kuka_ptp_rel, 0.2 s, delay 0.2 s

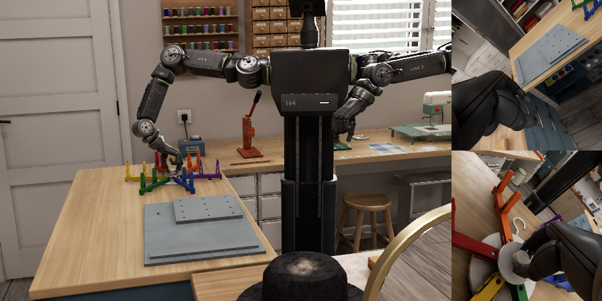R joints 50 111 -109 95 133 -67 -158, 91 -519 46, 0 4 -100, -39 92 3, 19, tips 14 22 105, 18 55 106, 4 51 106, -8 33 56, -18 32 50. L joints 106 56 -106 128 89 -46 10, 422 97 246, 0 0 -100, -47 88 0, 12, tips 13 -22 105, 12 -57 106, 6 -37 62, -9 -33 56, -18 -33 50. Torso joints 873. Base. Camera 1788 1 557, -95 -17 -24, -17 98 -4

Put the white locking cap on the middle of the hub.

R: PTP_REL {A1 -0.01, A2 -0.02, A3 -0.02, A4 -0.05, A5 0.04, A6 -0.01, A7 -0.05}
R: GRIP(3.6)
L: PTP_REL {A1 0.01, A2 -0.03, A3 0.00, A4 0.01, A5 -0.03, A6 -0.01, A7 0.06}
L: GRIP(11.6)
